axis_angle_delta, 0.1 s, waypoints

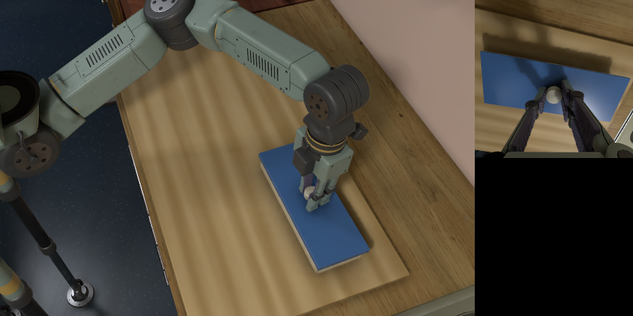R 696 -261 981, -1 0 -100, 20 -98 0, 26. Base. Camera 402 -672 1727, 21 56 -80, 94 -34 1

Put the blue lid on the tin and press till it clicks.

position: 0.0 0.0 -0.5; rotation: -0.22 -0.98 0.03 0.3; gripper: 1.8
base: 0.0 0.0 0.0
